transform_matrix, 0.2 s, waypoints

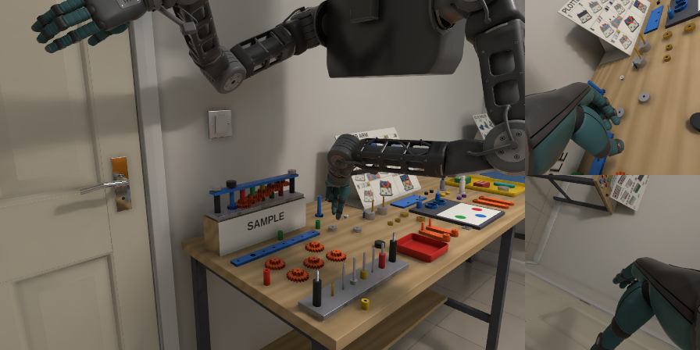R 745 -135 534, 53 -72 -44, 75 64 -15, 96, tips 15 -12 123, 21 106 124, 4 106 125, -13 107 122. L 110 -59 93, 6 -6 -100, 71 70 0, 23, tips 15 -28 125, 24 -66 125, 6 -66 125, -10 -40 66. Base. Camera 923 579 451, -62 -75 -23, -77 64 -2
right matrix: -0.393 0.752 0.529 0.745 0.254 0.641 -0.724 -0.135 -0.884 -0.150 -0.443 0.534; gripper: 0.096; thumb: 0.015 -0.012 0.123; index: 0.021 0.106 0.124; middle: 0.004 0.106 0.125; ring: -0.013 0.107 0.122
left matrix: -0.697 0.715 0.058 0.110 0.712 0.699 -0.061 -0.059 -0.084 -0.001 -0.996 0.093; gripper: 0.023; thumb: 0.015 -0.028 0.125; index: 0.024 -0.066 0.125; middle: 0.006 -0.066 0.125; ring: -0.010 -0.040 0.066
base: 0.000 0.000 0.000

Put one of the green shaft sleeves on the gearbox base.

right matrix: -0.398 0.753 0.523 0.745 0.265 0.641 -0.721 -0.135 -0.878 -0.148 -0.455 0.534
left matrix: -0.539 0.841 0.057 0.080 0.834 0.542 -0.106 -0.146 -0.121 -0.009 -0.993 0.068; thumb: 0.015 -0.028 0.124
